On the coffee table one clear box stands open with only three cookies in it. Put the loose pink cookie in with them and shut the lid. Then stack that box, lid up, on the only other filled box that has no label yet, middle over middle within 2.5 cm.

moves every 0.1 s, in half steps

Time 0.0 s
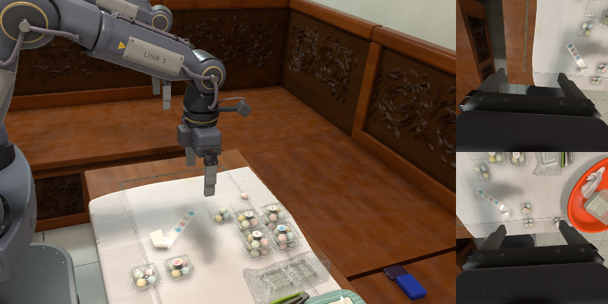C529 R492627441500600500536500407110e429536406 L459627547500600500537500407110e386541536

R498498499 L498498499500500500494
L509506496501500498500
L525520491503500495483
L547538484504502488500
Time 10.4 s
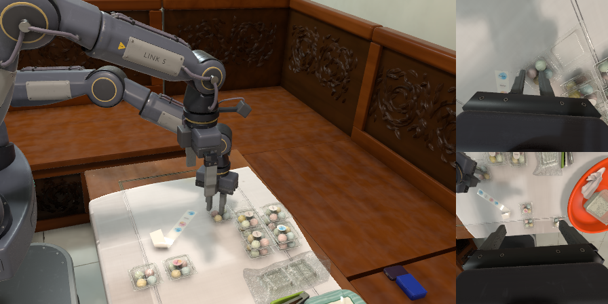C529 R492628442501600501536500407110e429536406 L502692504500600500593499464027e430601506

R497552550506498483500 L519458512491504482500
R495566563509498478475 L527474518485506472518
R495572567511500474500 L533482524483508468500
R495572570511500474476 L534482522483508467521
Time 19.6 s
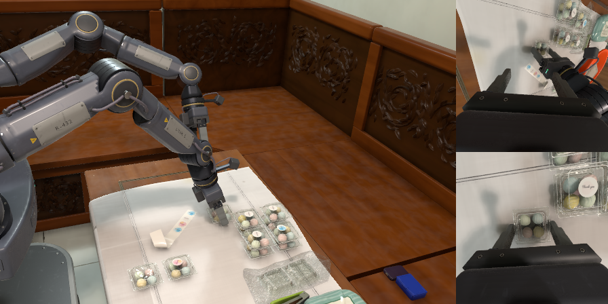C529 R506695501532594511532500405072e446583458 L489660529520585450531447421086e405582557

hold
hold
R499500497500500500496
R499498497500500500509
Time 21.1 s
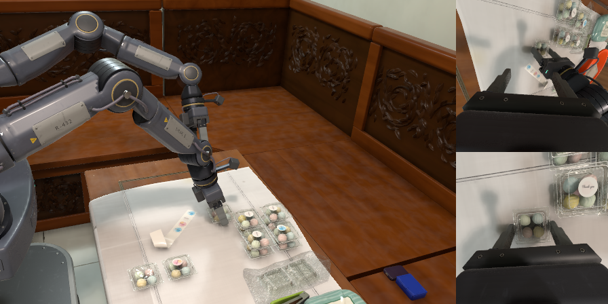C529 R506695501532594511532500405072e446583458 L489660529520585450531447421086e405582557

hold
R493476496
R485452494
R473426486
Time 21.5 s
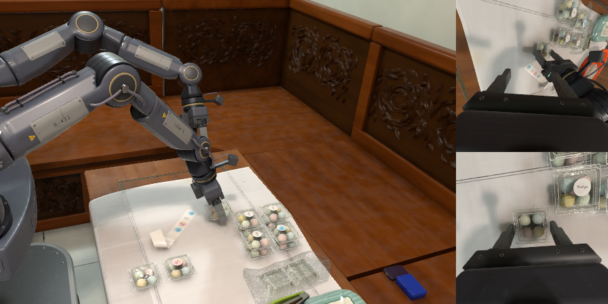C529 R504690501533594511532500405072e445578458 L489660529520585450531447421086e405582557

R463416472
R453434447
R445462424500498500500
R439484410500496500500
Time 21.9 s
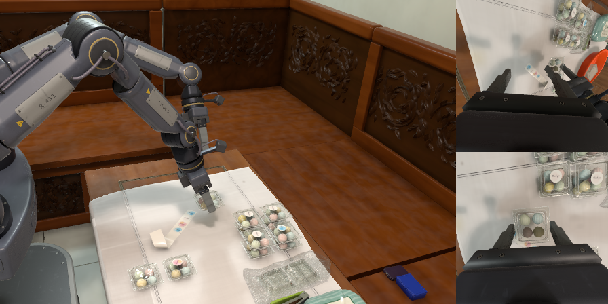C529 R495677490533594512533500406072e438561452 L489660529520585450531447421086e405582557

R439494405499496502500
R440500403
R440500406500498500500
R439500405500496500500
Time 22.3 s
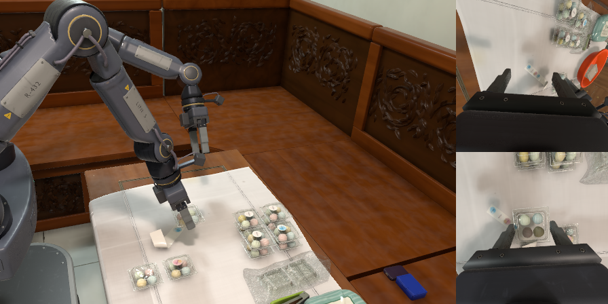C529 R482677470532594513535501406072e433551445 L489660529520585450531447421086e405582557

R438500403
R440500403497498501500
R442500407498496499500
R441504409500496500500e501494489
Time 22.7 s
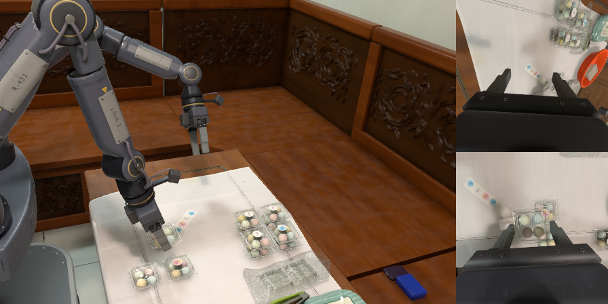C529 R469677449532594513538500408072e430546440 L489660529520585450531447421086e405582557

R447514419
R465526446
R484532474
R497522494
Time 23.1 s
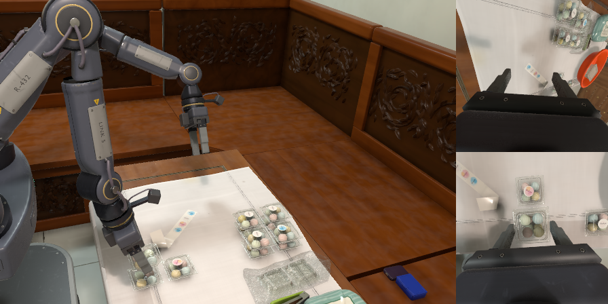C529 R461682438532594513539500408072e434550443 L489661529520585450531447421086e405582557

R500508500500498500500
hold
hold
hold
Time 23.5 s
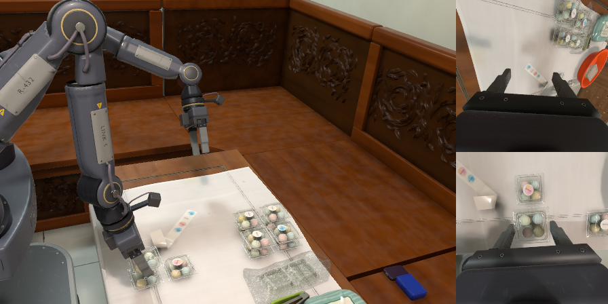C529 R461683438531594514539500408072e435551443 L489660529520585450531447421086e405582557

hold
hold
hold
hold
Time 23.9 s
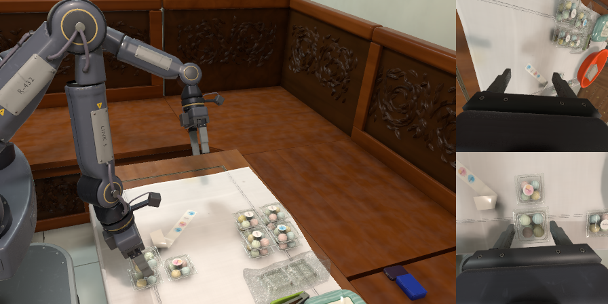C529 R461683438531594514539500408072e435551443 L489660529520585450531447421086e405582557

hold
hold
hold
hold
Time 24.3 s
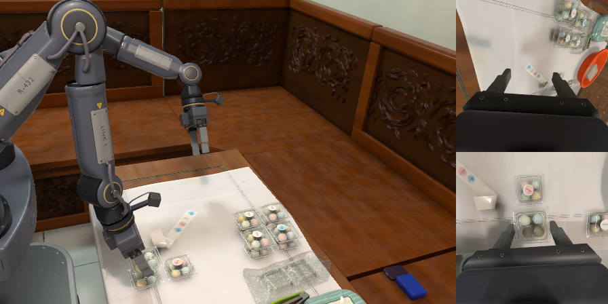C529 R461683438531594514539500408072e435551443 L489660529520585450531447421086e405582557

hold
hold
hold
hold
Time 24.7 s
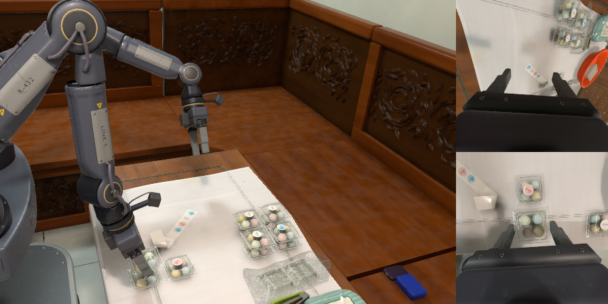C529 R461683438531594514539500408072e435551443 L489660529520585450531447421086e405582557

hold
hold
hold
hold
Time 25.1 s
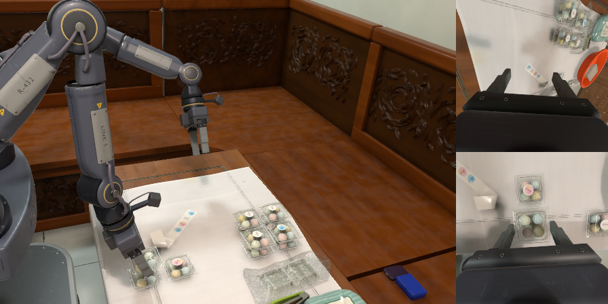C529 R461683438531594514539500408072e435551443 L489660529520585450531447421086e405582557

hold
hold
hold
hold
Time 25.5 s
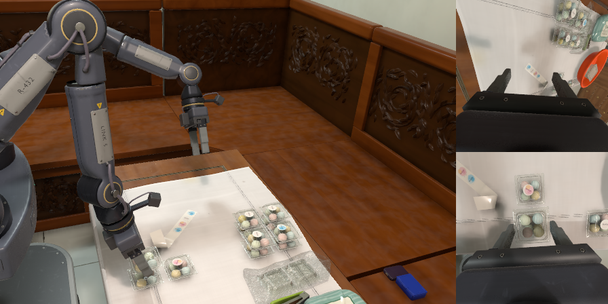C529 R461683438531594514539500408072e435551443 L489660529520585450531447421086e405582557

R499510497
R499522497
R501522498
R500518500500500500518
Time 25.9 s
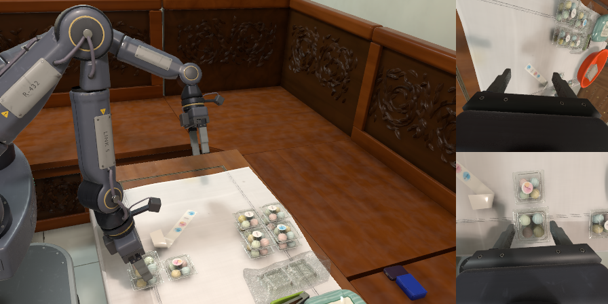C529 R461686437531594514539500408072e437555446 L489660529520585450531447421086e405582557

hold
hold
hold
R498500499
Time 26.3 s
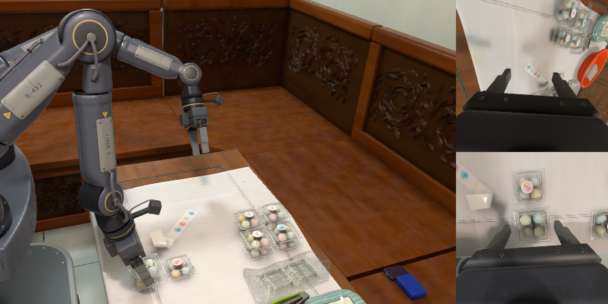C529 R461687437531594514539500408090e438556446 L489660529520585450531447421086e405582557

hold
hold
hold
hold
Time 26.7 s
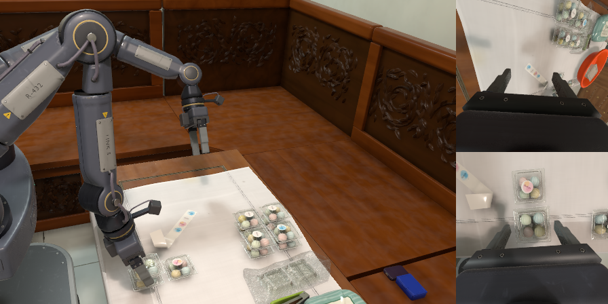C529 R461688437531594514539500408090e438556446 L489660529520585450531447421086e405582557

hold
hold
hold
hold
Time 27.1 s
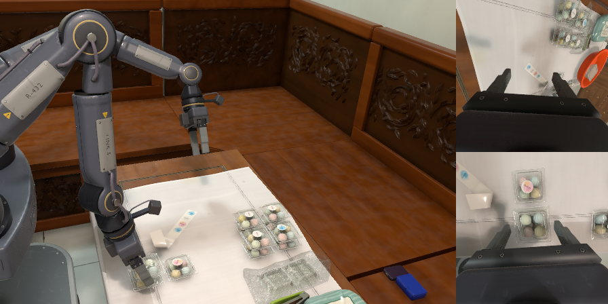C529 R461688437531594514539500408090e438556446 L489660529520585450531447421086e405582557

hold
hold
R496482498
R493462496
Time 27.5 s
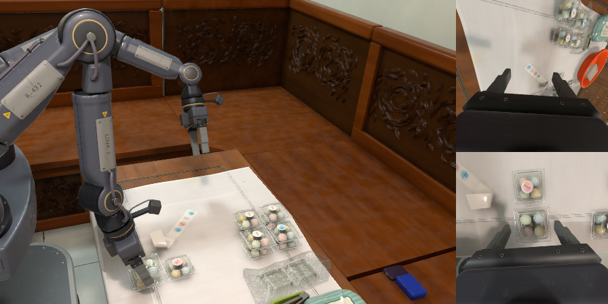C529 R461686437531594514539500408090e437555446 L489661529520585450531447421086e405582557

R491438495
R489420494
R491414495
R495420497
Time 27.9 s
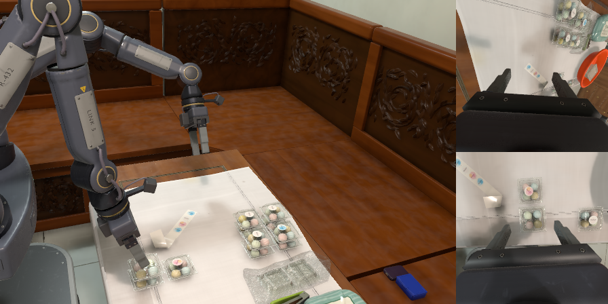C529 R459671436531594514539500408090e426539432 L489660529520585450531447421086e405582557

R498438499
R500458500
R500480500
hold
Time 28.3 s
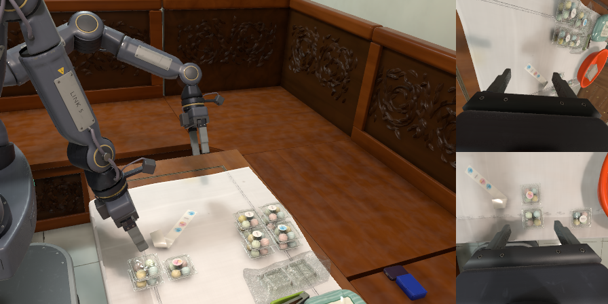C529 R459661436531594514540500408090e418531421 L489660529520585450531447421086e405582557

hold
hold
hold
hold
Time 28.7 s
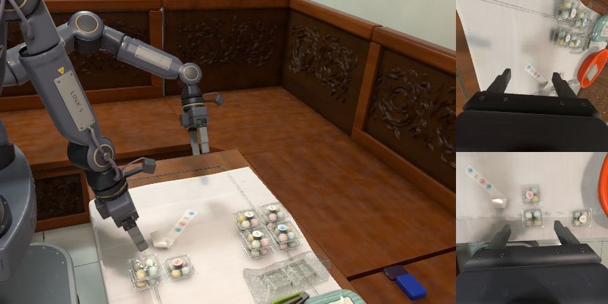C529 R459661436531594514539500408090e418531421 L489660529520585450531447421086e405582557

hold
hold
hold
hold
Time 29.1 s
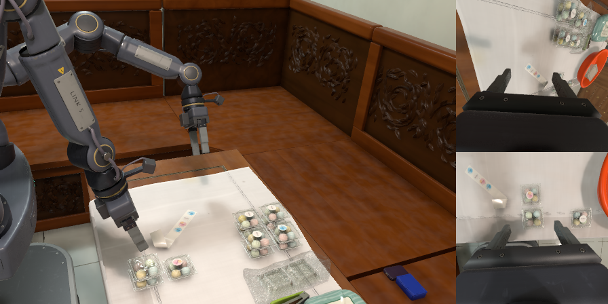C529 R459661436531594514539500408090e418531421 L489660529520585450531447421086e405582557

hold
hold
hold
hold
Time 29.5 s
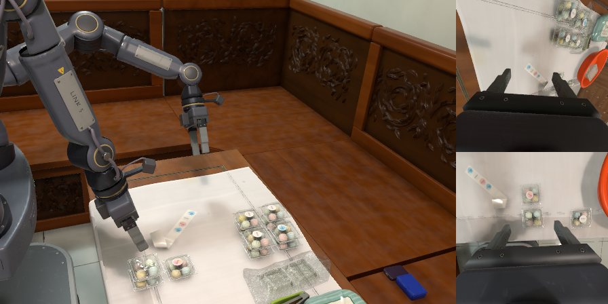C529 R459661436531594514539500408090e418531421 L489660529520585450531447421086e405582557

hold
hold
hold
hold
